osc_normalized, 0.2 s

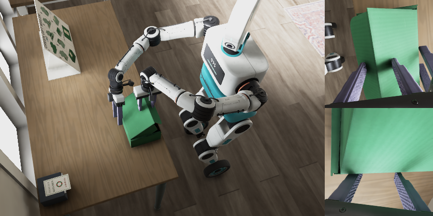R 634 -30 53, 14 43 -89, -7 91 42, 71. L 487 7 164, 3 0 -100, 100 1 3, 58. Base. Camera 777 805 1514, -23 -48 -85, -94 35 6

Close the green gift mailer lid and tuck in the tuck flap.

[0.000, 0.000, 0.000, 0.000, 0.000, 0.000, -0.10, -0.001, 0.003, -0.054, 0.013, -0.304, 0.001, 0.31, 0.000, 0.000, 0.000]
